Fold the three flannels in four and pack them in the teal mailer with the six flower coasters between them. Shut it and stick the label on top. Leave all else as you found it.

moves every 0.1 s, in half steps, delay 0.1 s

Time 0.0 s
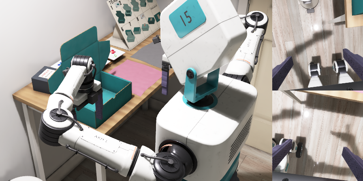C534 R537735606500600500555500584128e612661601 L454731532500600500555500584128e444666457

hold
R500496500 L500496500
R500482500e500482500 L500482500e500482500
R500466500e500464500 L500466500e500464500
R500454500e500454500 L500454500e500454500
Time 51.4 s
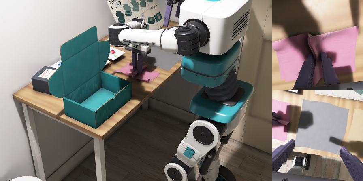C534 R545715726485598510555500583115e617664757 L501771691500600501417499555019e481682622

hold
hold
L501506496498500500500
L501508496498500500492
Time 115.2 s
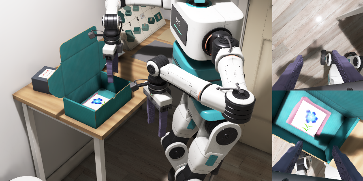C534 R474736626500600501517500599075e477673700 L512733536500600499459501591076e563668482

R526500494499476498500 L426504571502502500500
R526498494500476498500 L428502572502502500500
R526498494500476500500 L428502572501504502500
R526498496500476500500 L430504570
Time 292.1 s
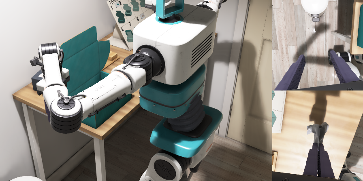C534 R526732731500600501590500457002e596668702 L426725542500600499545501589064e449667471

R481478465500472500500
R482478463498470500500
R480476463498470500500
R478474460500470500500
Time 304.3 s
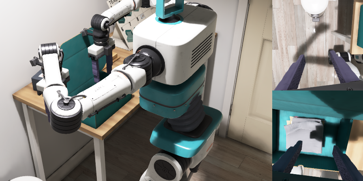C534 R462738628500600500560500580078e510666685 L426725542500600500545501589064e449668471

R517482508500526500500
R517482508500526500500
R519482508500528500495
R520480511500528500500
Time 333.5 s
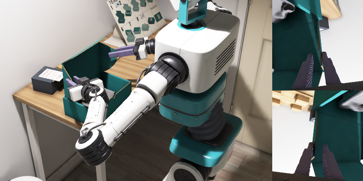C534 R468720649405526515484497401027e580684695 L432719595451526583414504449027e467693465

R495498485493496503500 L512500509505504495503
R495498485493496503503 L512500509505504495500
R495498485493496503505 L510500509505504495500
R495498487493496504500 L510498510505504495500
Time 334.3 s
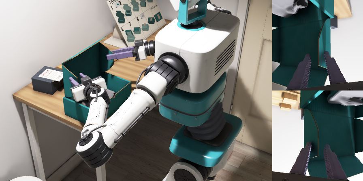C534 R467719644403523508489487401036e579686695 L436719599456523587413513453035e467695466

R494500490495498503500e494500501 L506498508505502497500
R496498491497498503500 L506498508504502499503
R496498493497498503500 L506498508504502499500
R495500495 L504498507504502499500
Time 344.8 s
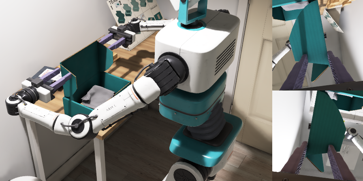C534 R460714654445500417583504445060e568702687 L424714601556500583417496556061e454711511

hold
hold
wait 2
R499500498500502500500 L500498502500500498500
R497500495 L501498504
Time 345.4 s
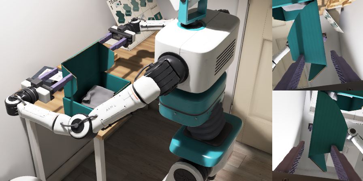C534 R460714654445500417583504445067e568702687 L424714601556500583417496556067e454711511

R496500493 L504500507
R494500490 L506500510
R494500490 L508500510
R494500490 L508500510
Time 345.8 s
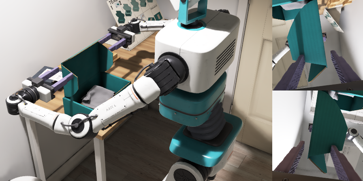C534 R459714653444500417583504444067e568702687 L425714603556500583417496556067e454712511

R494500488 L508500510
R494500490 L506500510
R494500492 L504500507
R497500495 L503500505
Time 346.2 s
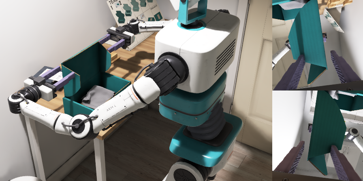C534 R458714651444500417583504444067e567702687 L427714604556500583417496556067e454712512

R499500498
hold
hold
R503500497500502502497 L504502499502500500497
R508502494501502504494 L509504496503500503494
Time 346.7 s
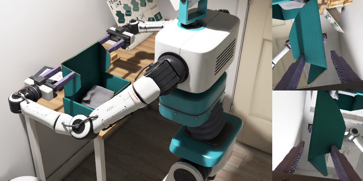C534 R458714651444500417583504444067e568703687 L427714605556500583417496556067e454713511

R512502491504500507500 L514504493503500507500
R513502489506500508500 L514504491504500509492
R515504489506500510495 L515504489506500510500
R517504488506500510493 L517504488508500510500
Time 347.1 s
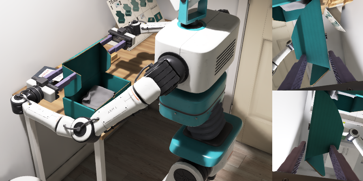C534 R460715649444500417582509444061e570703687 L429715603556500583418491556056e456714509

R517506488508500510500 L517504490508500510500
R517506488507500512500 L517504490507500512500
R515506489507500512500 L515506489509500512500
R515508489507500512500 L514508491509500512497
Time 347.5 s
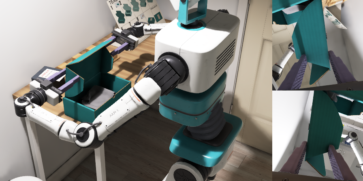C534 R464716646443500418581520445054e576705687 L433716600556500583419480555056e459717504

R515508489509500512500 L514508491509500512500
R512508491509500512500 L514508491507500512500
R512508491507500512500 L514508493507500512500
R512508491507500512500 L514510493507500512500
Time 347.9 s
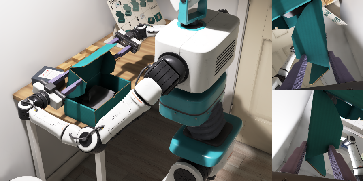C534 R467718644443500418578530446054e578706687 L436718598556500583421470554054e461719502

R512510491507498512500 L514510493507500512500
R510508492508498510500 L512510494508500510500
R508508494506500510500e508498502 L510508494506500510500
R508508494506500510500e508498502 L510508494506500508500
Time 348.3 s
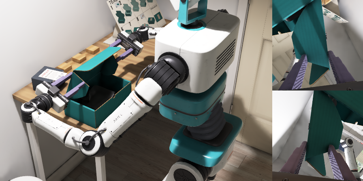C534 R470720643444500417575541449054e581707686 L439720597556500583424459551054e464721499

R507506496504500507500 L507506496504500507500
R505506497503500505500 L507506497503500505500
hold
R500502498502500500500
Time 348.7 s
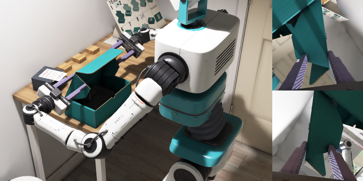C534 R471721642444499417573546450054e582707686 L440721596556500583426454549054e465722498

L502500500500502500500
hold
hold
R500502498501500502500 L502502499501500504500
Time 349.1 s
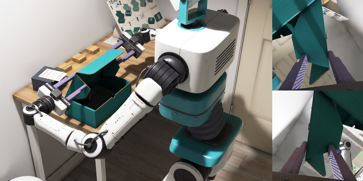C534 R471721642444500417573547450054e582707686 L440721596556500583427454550054e465722498

R505504497504500507500 L505504497504500507500
R505506495506500508500 L507506496506500508500
R508508494506500510500 L509508496506500508500
R508510494506500510500 L509510496506500510500
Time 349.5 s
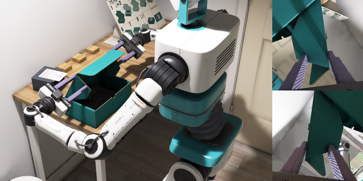C534 R472722641444500417571552452054e583708685 L441722595556500583429449548054e466723497

R510512494508500510500 L512512494507500512500
R510512492507500512500 L512514494507500512500
R510514492507500514500 L512514494509500512500
R510514492509500514500 L512514494509500514500
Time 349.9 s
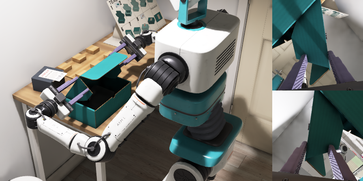C534 R474724640444500417567559455054e585709685 L443724594556500583433441545054e468724496

R510514492509500512500 L512516494509500514500
R508516492509500512500 L510516494509500512500
R508516494509500512500 L510516494507502512500
R508516494509500512500 L510516494507502514500
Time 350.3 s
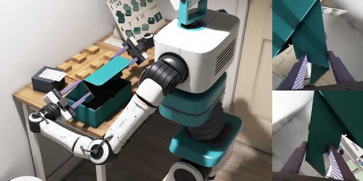C534 R476728638444500417560569459054e587711683 L445728592556500583440431540054e471726495

R508516494509500512500 L509516496509500512500
R508516494507500512500 L509516496509500512500
R505514495507500512500 L507516496507500512500
R505512495508500510500 L505514497506500510500
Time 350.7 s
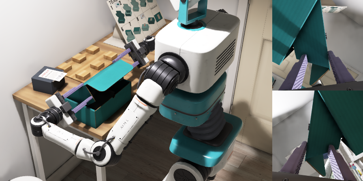C534 R478731637444500417552577464054e588714682 L447731591556500583448422535054e473727495

R503512497506500510500 L505512497506500510500
R503510497504500507500 L505510497504500507500
R502508499503500505500 L502508499503500505500
R502504499503500503500 L502506500501500502500
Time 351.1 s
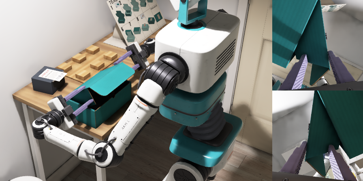C534 R479734636444500417547582468054e589715681 L448734590556500583453418532054e474728495

R500502500501500502500
hold
hold
R504498509
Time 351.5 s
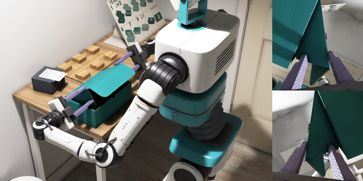C534 R479734636444500417546583469054e589715681 L448734590556500583453417531054e474728495

R512498517500500500503
R515494524500500498500
R513492524501502496505
R509484516504504491500
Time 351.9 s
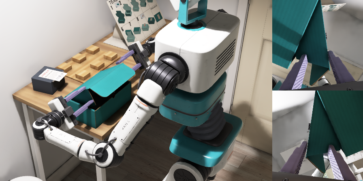C534 R482733640444501417547583469054e591713682 L448734590556500583453417531054e474728495

R506480510508506483508
R504474509509508479500 L500500500
R504474509509510478504
R501472506512510476500
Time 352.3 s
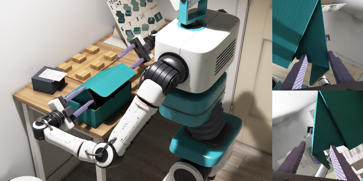C534 R483729642441511420554579471062e596707685 L448734590556500583453417531054e474728495

R499472504512508474506
R496472499512510474500
R494474492512510474506
R492474490511510472500
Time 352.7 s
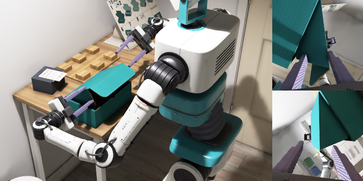C534 R483723643439530427566570473072e599695690 L448734590556500583453417531054e474728495

R492474490511512470507
R492472490513512470500
R492472490513512470506e466458515
R491478486513512468500
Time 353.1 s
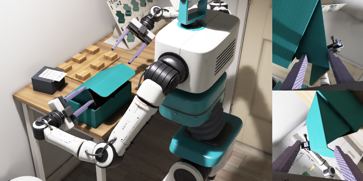C534 R481717641442549435578557473085e595687694 L448734590556500583453417532054e474728495

R490484481513512468505
R485496476513512468500
R484506470513512468505
R482510469513514468500
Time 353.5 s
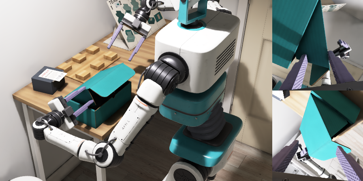C534 R479714637451569447587540471096e582680696 L448734590556500583453417531054e474728495

R482508469515514469505
R482508469515512469500
R485508468513512470505
R486506470513512470500
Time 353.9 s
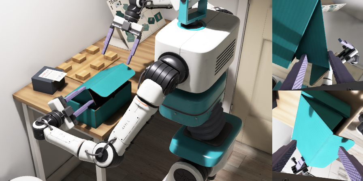C534 R474716629467586461592520466111e558673692 L448734590556500583453417531054e474728495

R486506470515512471504
R486506470515512473500
R488504471512510474503
R488506473512510474500
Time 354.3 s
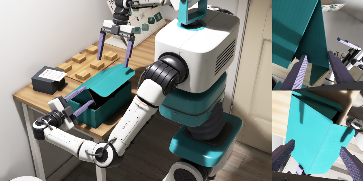C534 R471718622484595473591504458118e540666683 L448734590556500583453417531054e474728495

R487510475512510474500
R487514475512510476500
R487520476509508478500
R489522477509508479500
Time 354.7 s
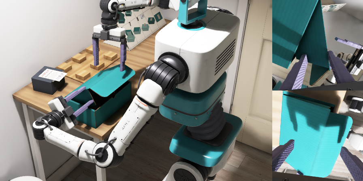C534 R469720617501598482587490451118e527663672 L448734590556500583453417531054e474728495

R490520479508508481500
R490518481508506483500
R491518484507506487500
R496522491506504493500
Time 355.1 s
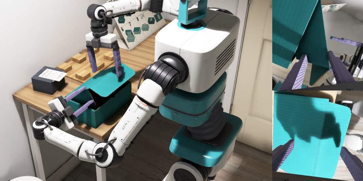C534 R467724612514598488582481446118e519664661 L448734590556500583453417531054e474728495

R499522498
R500514500
hold
hold
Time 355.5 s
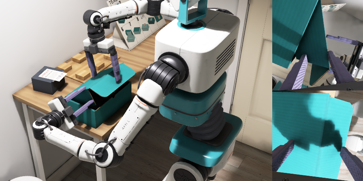C534 R466728611516598489581481445118e518665660 L448734590556500583453417531054e474728495

hold
R500504500
R502508500
R502512499500498502500
R502512499501498502500
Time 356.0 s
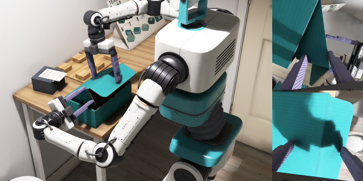C534 R466729611516598489581481445118e518665661 L448734590556500583453417531054e474728495

R502508499503500503500
R500506500503500505497
R500504500503500507500
R500506500504500507500
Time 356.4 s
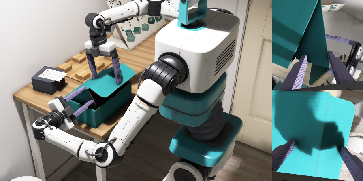C534 R467731611513599491582484445116e519666662 L448734590556500583453417531054e474728495

R500506500504500507500
R500506500504500507496
R500508500506500508500 L499500498
R500510500506500508497 L496498493
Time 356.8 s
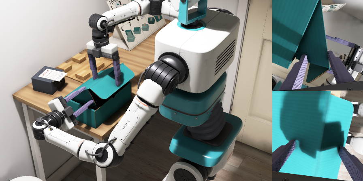C534 R467732611508600494583490445111e520665663 L448734590556500583453417532054e474728495

R498510500506500510500 L492496490
R500510500506500510497 L490498490
R498508501506500510500 L491498488
R498508501506500510496e505490505 L491498486
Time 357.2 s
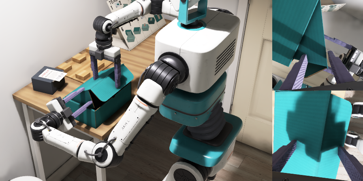C534 R467734611500600500583500444106e520665664 L447734588556500583453417531053e473727494

R497506503506500510500 L490498483
R497506503504500507496 L488498483
R495506503504500507500 L489498485
R495506503506500508496 L491498488
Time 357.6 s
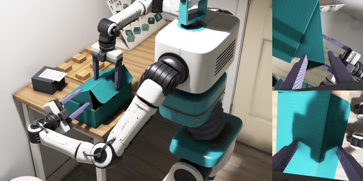C534 R466735611493600504583508444099e521663665 L444733584556500583453417531053e473726493

R495504503506500508500 L492498490
R495504503506500508494 L494500490
R495504505506500510495
R495504505504500509500
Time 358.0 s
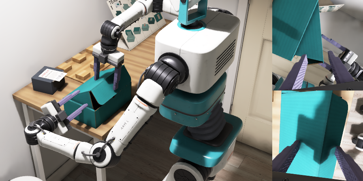C534 R465736612487599508582515445090e521662664 L443733582556500583453417531053e472726492

R495504505504500507500
R495504505504500507493
R495504505506500508500
R495504503506500508490
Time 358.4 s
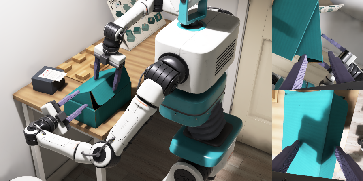C534 R464736613482598511581521445089e521662665 L443733582556500583453417531053e472726492

R495504503505500505500
R493504503503500505497
R493502503505500505500
R495502503505500505500
